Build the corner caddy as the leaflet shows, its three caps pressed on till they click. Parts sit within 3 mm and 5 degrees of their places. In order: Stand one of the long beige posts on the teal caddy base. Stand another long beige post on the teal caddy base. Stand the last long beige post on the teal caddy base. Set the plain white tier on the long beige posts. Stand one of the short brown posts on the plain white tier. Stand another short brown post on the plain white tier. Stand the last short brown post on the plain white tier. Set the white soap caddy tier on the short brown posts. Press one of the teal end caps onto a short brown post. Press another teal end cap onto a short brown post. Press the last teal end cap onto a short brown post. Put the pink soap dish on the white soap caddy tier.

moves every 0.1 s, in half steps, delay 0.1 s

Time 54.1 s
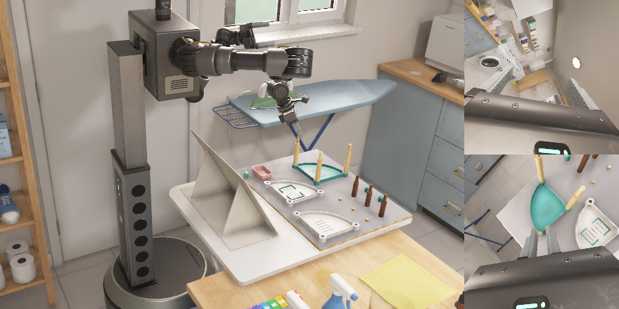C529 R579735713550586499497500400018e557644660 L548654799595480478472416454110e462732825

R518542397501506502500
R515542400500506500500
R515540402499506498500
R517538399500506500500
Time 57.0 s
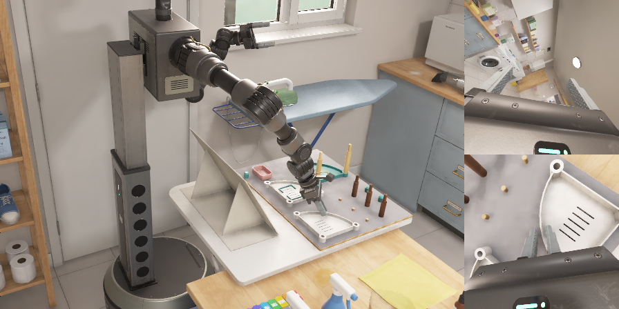C529 R595773638549587490481500402018e529662623 L548653798595480478472416453110e462732825

hold
R500500500500500500500
hold
R502496499
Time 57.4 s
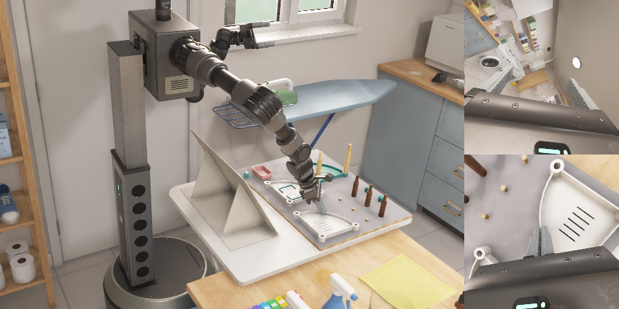C529 R595773638549586490481500402003e529662623 L548653798595480478472416453110e462732825

R500482500
R499462502
R499436511
R500414523
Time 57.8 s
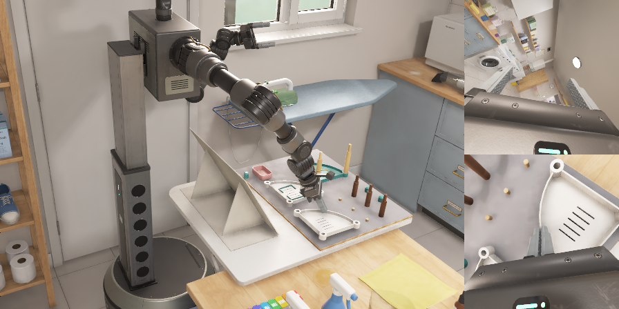C529 R595766638549586490481500402003e525659620 L549654798595480478472416453110e462732825

R502402535
R503400545
R505402555
R508406564
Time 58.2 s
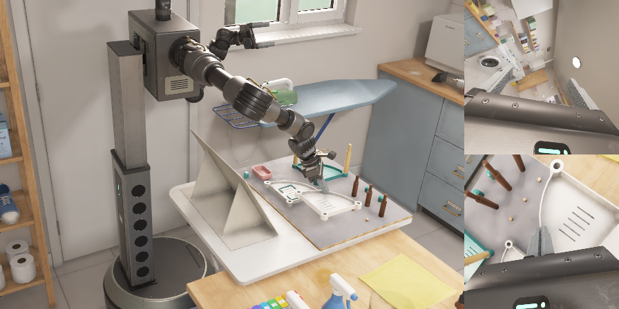C529 R595749645550586490481500402003e521655617 L548653798595480478472416454110e462732825

R510416576
R509432589
R511450603
R512466611
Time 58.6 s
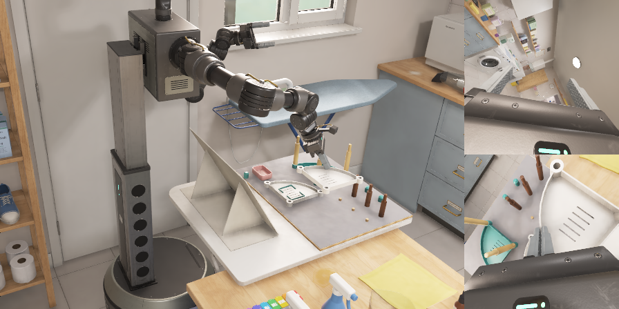C529 R597733661550586491481500402003e529653623 L548653798595480478472416453110e462732825

R511482616
R511490616
R509494616
R508494614e573476602
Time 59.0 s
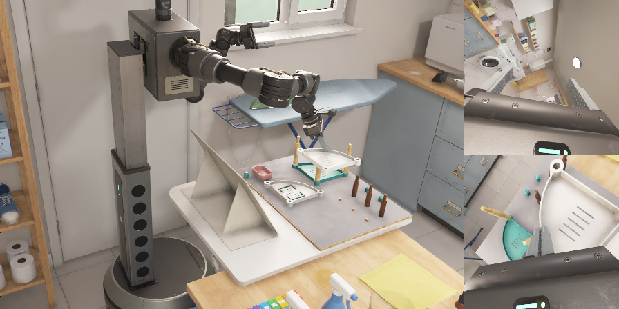C529 R599729684549586490481500402003e546651640 L549654798596480478472416454110e462732825

R510496614e570456611
R510496614e564454619
R510500605e549462611
R507506596e537480600
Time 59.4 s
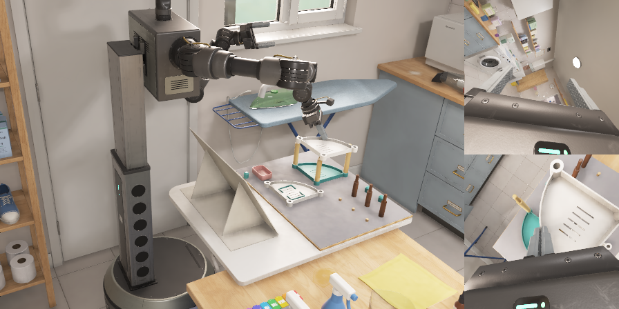C529 R601729708549586490481500402003e559643663 L548653798596480478472416454110e462732824

R506508571
R503510547
R502506522
R500502506
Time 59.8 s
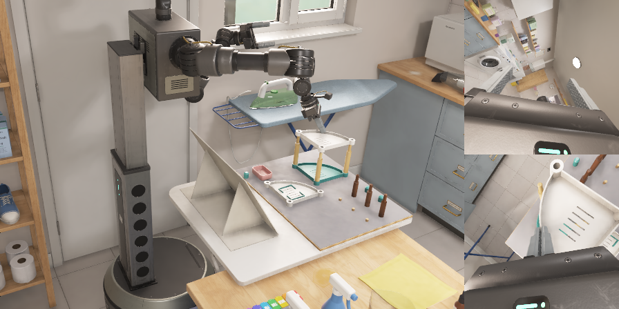C529 R602731721549587490481500402003e562643675 L549654799596480478472416454110e462732825

hold
hold
hold
R503502518
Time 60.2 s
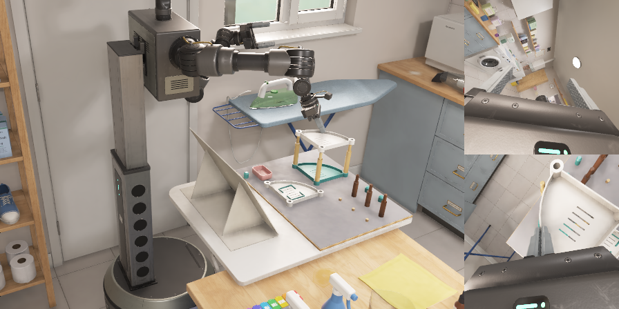C529 R602731721549586490481500402003e562643675 L548654798595480478472416453110e462732825

R506506534499498498500
R507512538
R505516532
R501518518
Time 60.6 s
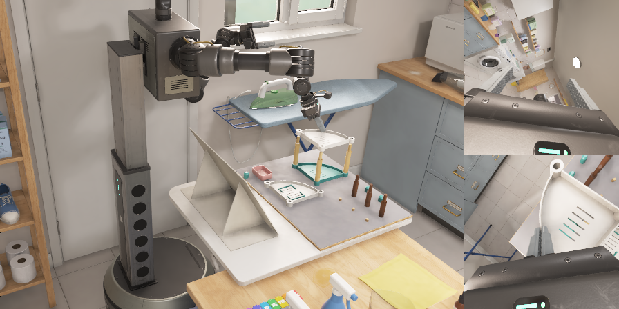C529 R603733727550586491482500402003e564645681 L548654799596480478472416454110e462732825

R499518504
R499518498
R499520498
R500526500
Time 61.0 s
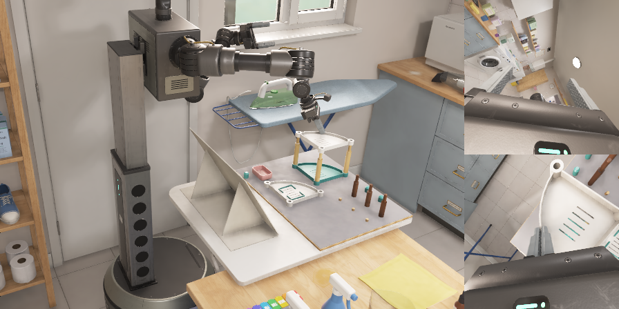C529 R603737729550586491482500402003e564648682 L548654798595480478472416453110e462732825

R501530502
R499528502
R498524501
R499512498
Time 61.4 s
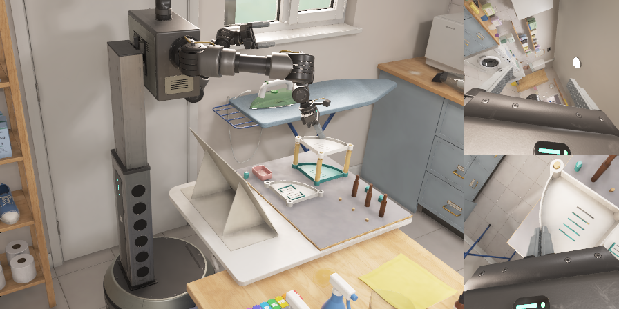C529 R603743729550586491482500402003e564652683 L549654799595480478472416454110e462732825

hold
hold
R498500501
hold
